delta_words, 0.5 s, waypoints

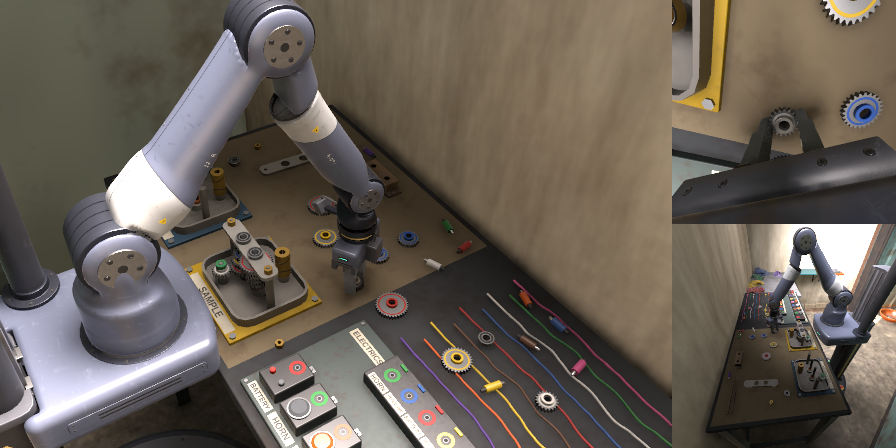R 45 925 881, 0 100 0, 42 0 91, 32. Base. Camera 939, 1 67 75, 100 -1 0

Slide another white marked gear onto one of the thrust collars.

R left 2 up 21 away 2 ccw 1 close 32 B500500500
